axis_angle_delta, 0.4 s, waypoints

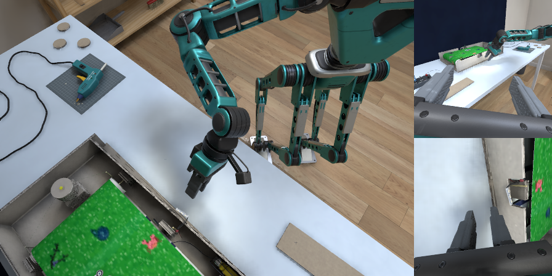R 436 -523 61, 40 -40 -82, 58 -58 57, 26. L 458 44 250, 2 -100 -7, -98 0 -22, 94. Camera 591 -494 634, -46 1 -89, 6 100 -2

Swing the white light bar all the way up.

right position: 0.6 -1.1 -1.0; rotation: 0.70 -0.40 0.59 0.2
left position: 0.0 0.0 0.0
